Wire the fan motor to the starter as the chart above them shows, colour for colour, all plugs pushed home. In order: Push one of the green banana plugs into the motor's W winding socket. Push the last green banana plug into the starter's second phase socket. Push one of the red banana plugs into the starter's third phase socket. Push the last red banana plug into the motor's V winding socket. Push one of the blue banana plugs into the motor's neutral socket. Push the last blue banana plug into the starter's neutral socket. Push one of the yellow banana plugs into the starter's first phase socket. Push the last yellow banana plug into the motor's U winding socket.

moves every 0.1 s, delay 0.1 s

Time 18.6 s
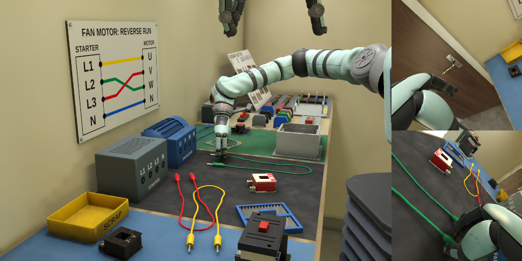C516 R523587509500600500473500404008t513529604i520549605m505549605e593525556 L524496347500600500600500502079t513506605i518414605m503414605e601482304

R489475497500505500500
R483490497500506500500
R481502499
R484507502e485508493
R492505502
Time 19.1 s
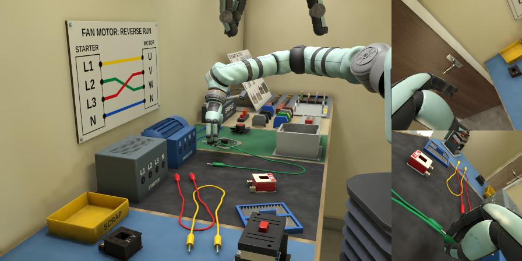C516 R515579509500600500465500406008t513529604i520549605m505549605e588524554 L524496346500600500600500502079t513506605i518414605m503414605e601482304

R499500500500501501500
hold
hold
hold
R497499502500499500500
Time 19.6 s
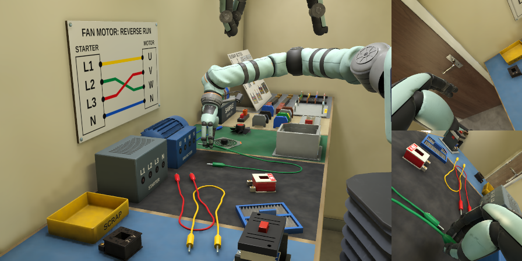C516 R513580509500600500465500406008t513529604i520549605m505549605e588524554 L524496346500600500600500502079t513506605i518414605m503414605e601482304

R494500503500498499500
R494500502
R494499502
R494498503
R494498502
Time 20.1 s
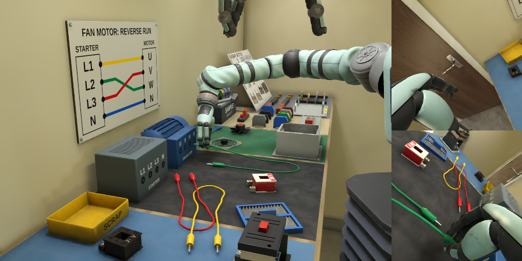C516 R510581510501600500466500406008t513529604i520549605m505549605e585526552 L524496347500600500600500502079t513506605i518414605m503414605e601482304

R495498501
R497498501
R498498501
R499498501
R499499501
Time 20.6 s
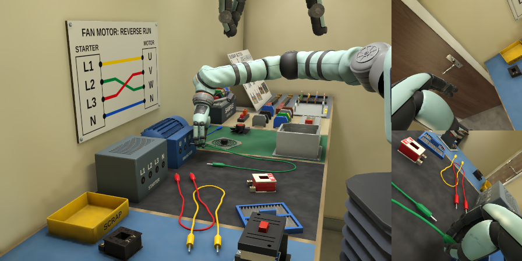C516 R507581512501600500466500406008t513529604i520549605m505549605e582527551 L524496347500600500600500502079t513506605i518414605m503414605e601482304

R498499501
hold
hold
hold
R499498500t503524490i497488495m499489495
R498498501t505536479i496481491m499482490
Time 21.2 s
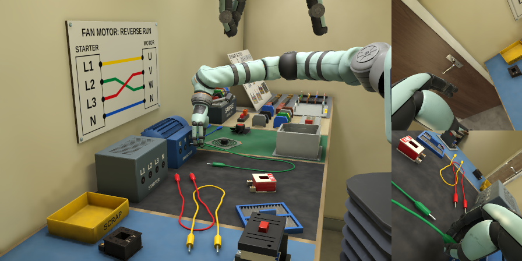C516 R507581512501600500466500406008t513529604i520549605m505549605e582527551 L524496346500600500600500502079t513506605i518414605m503414605e601482304

R497498501t506540475i496478489m499480488
R496498502
R495498503500497501500
R494499503500494501500t505538475i496477488
R495499502500494500500
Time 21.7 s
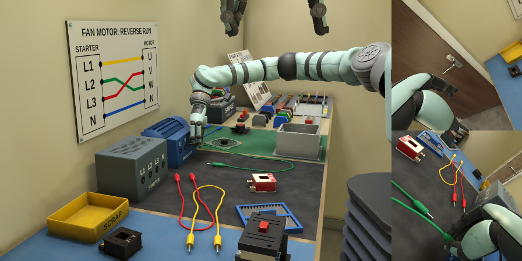C516 R505580512500600500468500405006t514531604i519549605m505549605e580528549 L524496346500600500600500502079t513506605i518414605m503414605e601482304

R496498502500495500500
hold
hold
hold
R497499502500498501500t502538475m499481489
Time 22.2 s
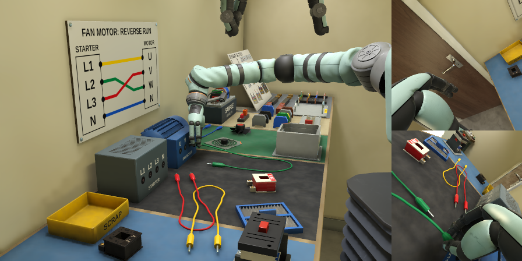C516 R504581513501600499475500403005t516531604i521549605m505548605e578529548 L524496346500600500600500502079t513506605i518414605m503414605e600482304

R496499502500496501500
R495498503500496500500
R495499503500497500500
R494499503500498501500
Rt499537476
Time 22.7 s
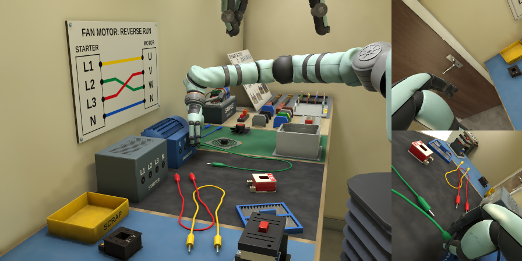C516 R503581513501600499481499402005t517531604i521550606m505548605e576530546 L524496346500600500600500502079t513506605i518414605m503414605e600482304

R495499503t502538475i495477489m499481488
hold
hold
hold
R499498501t499521490i498487495m500489494
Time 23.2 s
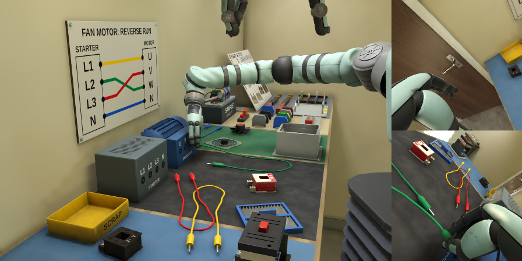C516 R503581513500600499482499402005t519533603i520551606m505548605e575531546 L524496346500600500600500502079t513506605i518414605m503414605e600482304

R502497499t499500500i501500500m500499500
R502498499t500499500i500501500m499501500
R503498499500499500500t500499500i500502500m499502500
R507498498500495500500i499502500m499502500
R510499497500491500500t500499500i500503500m500503500
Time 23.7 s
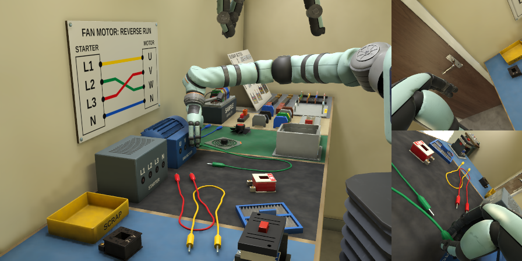C516 R503581513500600499482499402010t519529604i520553606m505550605e576530547 L523496347500600500600500502079t513506605i518414605m503414605e600482304

R511500497500489500500t500498499
R510500497500489500500t494501500i500494499m501497500
R507500498500489500500t494503501m501495500
R503499499500489500500t495502501i500493500m500495500
R501499499500493500500t498502500i500495500m500494500
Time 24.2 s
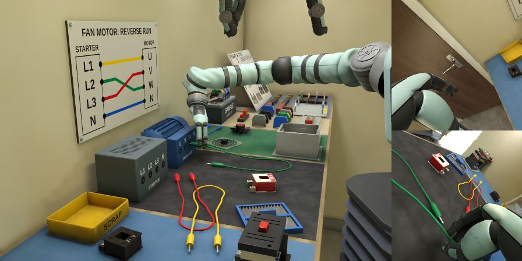C516 R508581512500600499504499400007t514529605i520550605m506549606e575531545 L524496346500600500600500502079t513506605i518414605m503414605e601482304

Rt499499500i500494500m500496500
R500498500i499492499m500500499
Ri499492498
R498499502t498504499i499495499m500497499
R496499503t500520493i497489496m499490496
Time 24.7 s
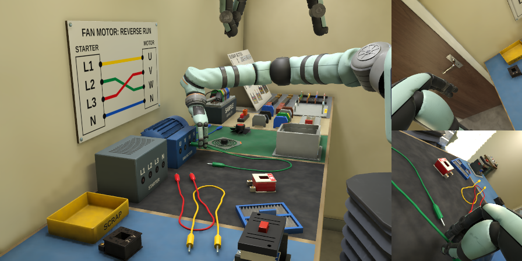C516 R508581511500600499508499400007t514527605i521546607m506547605e574531545 L524496346500600500600500502079t513506605i518414605m503414605e601482304

R495499503t502534483i494481491m498483491
R494499503t504541472i492474486m497477485
R494499503t503539473
R494499504t502536475
R493499504t502536475
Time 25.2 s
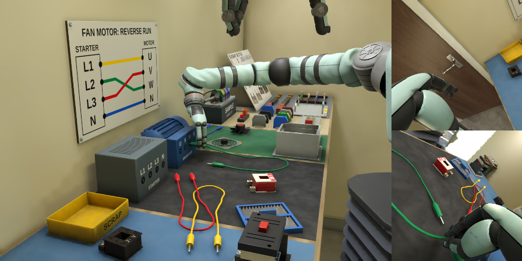C516 R507581512501600499508499400000t517535603i521545606m506547606e572532543 L524496346500600500600500502079t513506605i518414605m503414605e600482304

R492499504i492475487m497475484
Rt502536475m497475484
hold
hold
hold
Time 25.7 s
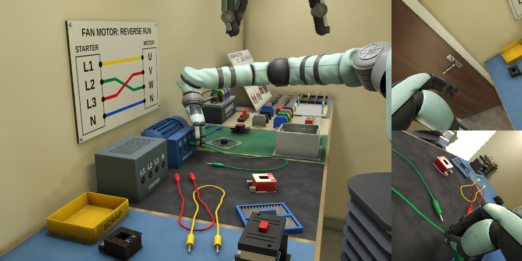C516 R505581513501600499509499400000t519538602i522547607m506548607e571532542 L524496346500600500600500502079t513506605i518414605m503414605e600482304

R499499500t501532478i491475487m497476485
R502499499t498520489i495486494m498483490
R504499498t495500499i497498497m499498496
R505498497t493495502i498500498m499498498
R506491496t493488503i498506499m499505499
R507483493t493483502i499512499m500510499
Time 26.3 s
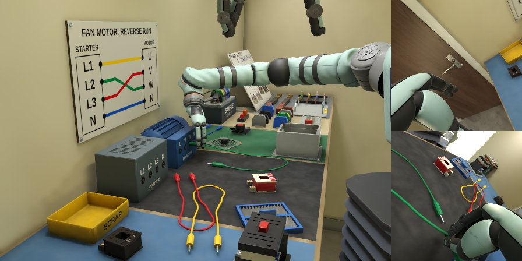C516 R506581512500600500508500400002t517533604i520547605m505549606e574531545 L523496347500600500600500502079t513506605i518414605m503414605e601482304

R509477489500504501500t495484500i499513499m500510499
R512475485500509500500t498492500i500512499m500505500
R514483485500513500500t501500499i501504500m500500501e513488510
R512495487499516500500t502503500i501498501e514491510
R509502489499516500500m500499500
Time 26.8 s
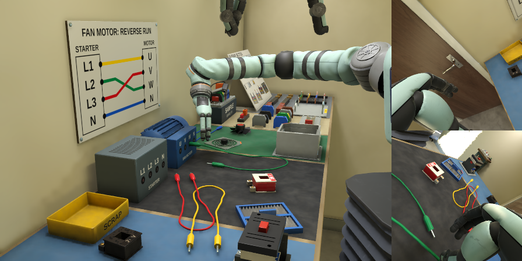C516 R511573507500600500496500400028t511519605i519560604m505558605e579526549 L524496346500600500600500502079t513506605i518414605m503414605e601482304

R508506489499516500500t501502500
R509506489499516500500
R511506489500514500500i500499500
R511506489500509500500
R510507489500505500500
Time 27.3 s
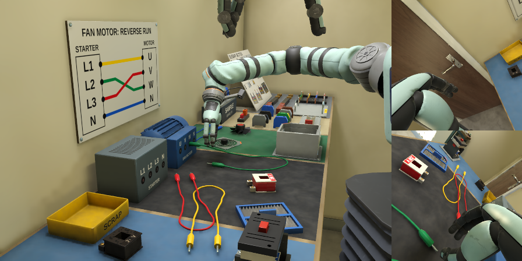C516 R516577500500600500465500406023t513522604i520557605m505557605e587522554 L524496347500600500600500502079t513506605i518414605m503414605e601482304

R506504492
hold
R501499500
hold
hold
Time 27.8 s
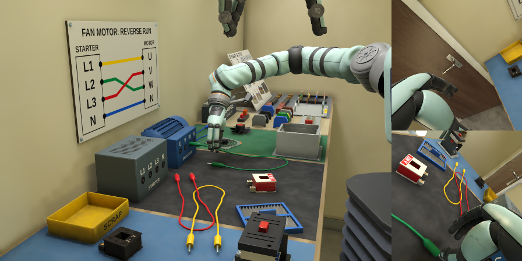C516 R518579497500600500462500407022t513522604i520556605m505557605e588523554 L523496347500600500600500502079t513506605i518414605m503414605e601482304

hold
R503505499
R505513498500501500500
R505519498500502500500
R504522498500502500500
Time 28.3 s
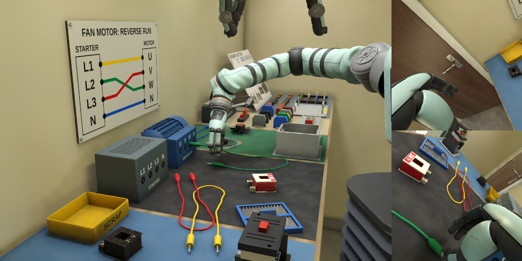C516 R519583497500600500461500408022t513522604i520556605m505557605e588524554 L524496346500600500600500502079t513506605i518414605m503414605e601482304

R503519499
R502514499
R501507499
R501501500
hold
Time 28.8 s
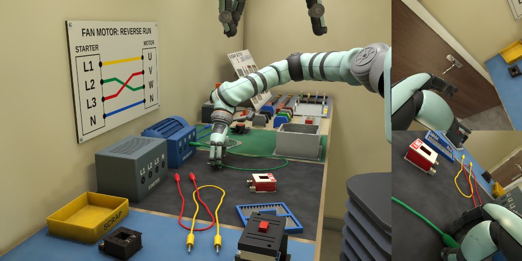C516 R520591496500600500460500408022t513522604i520556605m505557605e588529554 L524496346500600500600500502079t513506605i518414605m503414605e601482304

Rt500502500i500498500m500497500
Rt500504500i500496500m500495500
Rt500504500i500496500m500495500
Rt500504500i500495500m500495500
Rt500504500i500495500m500495500
Rt500504500i500495500m500495500
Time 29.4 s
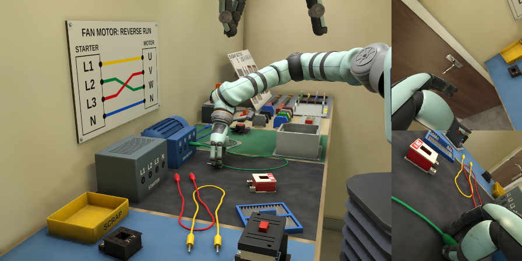C516 R520591496500600500460500408012t513526604i520551605m505551605e588529554 L524496346500600500600500502079t513506605i518414605m503414605e601482304

Rt499500500i500495500
Rt500504498i499498499m500498498
Rt501510496i499497498m500496497
Rt502515495i499496498m500495497
Ri499495498
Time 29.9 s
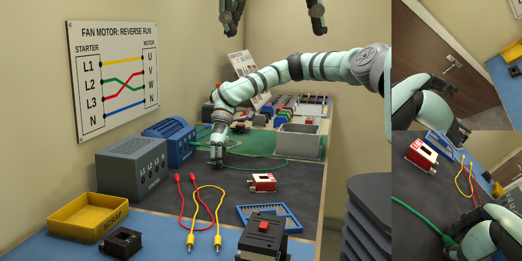C516 R520591496500600500460500408008t513528604i520549605m505548605e588529554 L524496346500600500600500502079t513506605i518414605m503414605e601482304

Rt501512497i499494498
hold
hold
hold
R501489499
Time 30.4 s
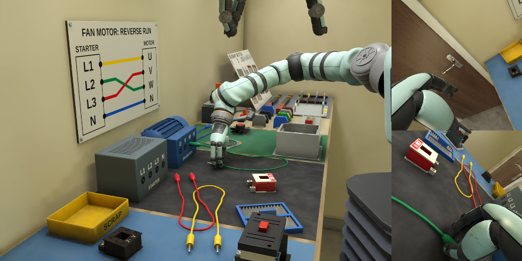C516 R520591496500600500460500408008t513529604i520549605m506549605e588529554 L524496346500600500600500502079t513506605i518414605m503414605e601482304

R500478499
R500465498
R500456497
R499450497
R499447496
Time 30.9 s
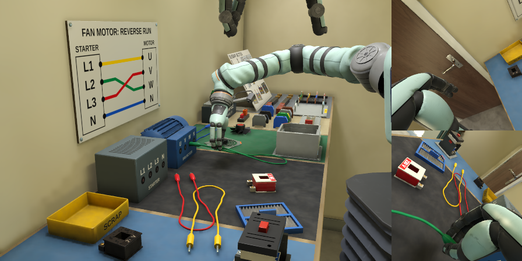C516 R519575495500600500460500408008t513529604i520549605m506549605e589522554 L524496346500600500600500502079t513506605i518414605m503414605e601482304

R498447493500499500500
R495450488e488484493
R489460476500499500500
R484472464
R481485457499499500500
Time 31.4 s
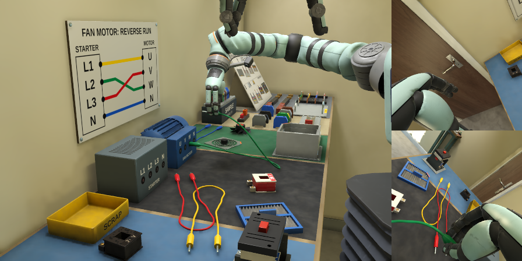C516 R514549485500600500461500408008t513529604i520549605m506549605e579513549 L524496347500600500600500502079t513506605i518414605m503414605e600482304

R480496454
R479501452500499500500
R479504453
R480513456500499501500
R480522461
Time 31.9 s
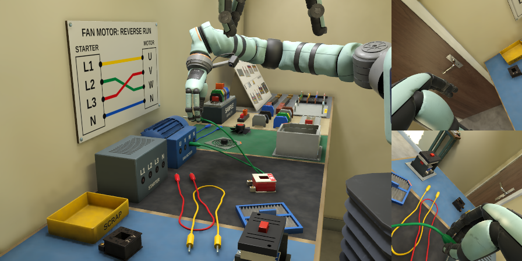C516 R501551460501600500463501407008t513529604i520549605m506549605e559518532 L524496346500600500600500502079t513506605i518414605m503414605e601482304

R481533472499499501500
R484543482499499501500
R487547490e493526484
R489546495
R492538497
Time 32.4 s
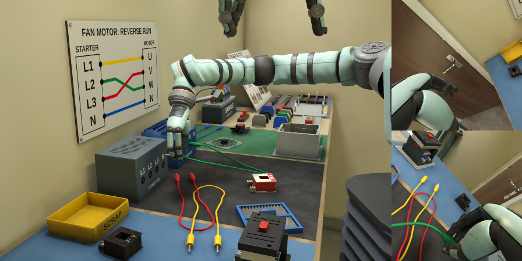C516 R493570450501600500465500406008t513529604i520549605m506549605e553528522 L524496346500600500600500502079t513506605i518414605m503414605e601482304

R495527498
R498514500500500501500
hold
hold
hold
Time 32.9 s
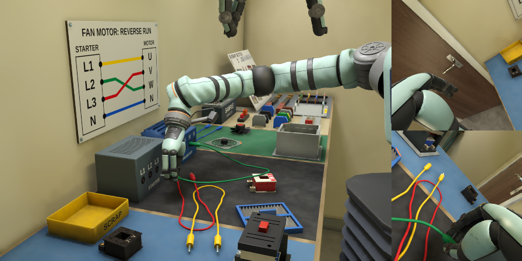C516 R490580449500600500465500406008t513529604i520549605m506549605e552535518 L524496346500600500600500502079t513506605i518414605m503414605e601482304

hold
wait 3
R498499502500499500500
R495499504500498500500
R494499504
R494499503
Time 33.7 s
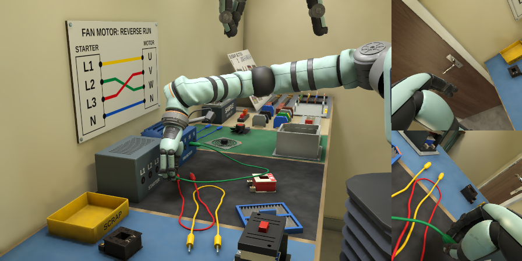C516 R488581450500600500466500406008t513529604i520549605m506549605e552535517 L524496346500600500600500502079t513506605i518414605m503414605e601482304

R493498503
R493498504
R496499503
R498498502
R498498502
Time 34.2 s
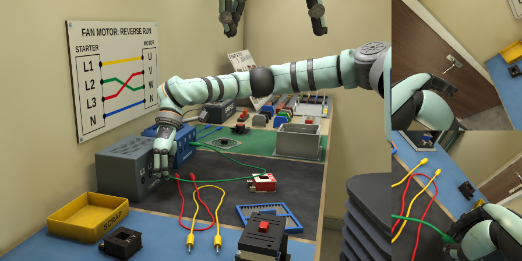C516 R485581451500600500466500406008t513529604i520549605m506549605e551535515 L524496346500600500600500502079t513506605i518414605m503414605e601482304

R498498501
R498498501
R498498502
hold
R499499502
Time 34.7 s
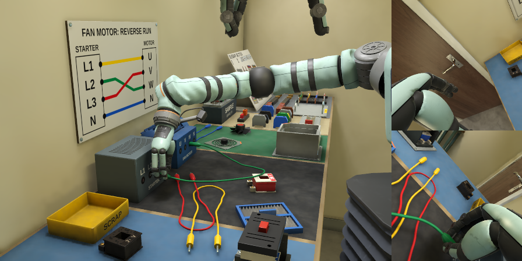C516 R484581451500600500466500406008t515529604i520549605m506549605e550535514 L524496346500600500600500502079t513506605i518414605m503414605e601482304

hold
R499499502
hold
R504498500t498511496m499495498
R507499499
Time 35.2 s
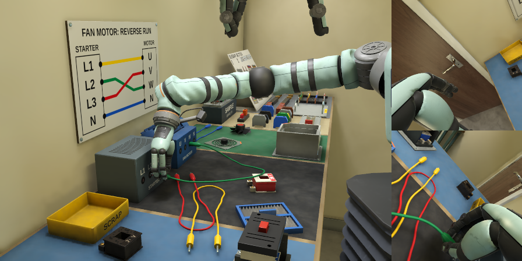C516 R484581451500600500466500406008t515529604i520550605m506549605e550536514 L524496346500600500600500502079t513506605i518414605m503414605e601482304

R506499500
hold
hold
hold
R501499499500503502500
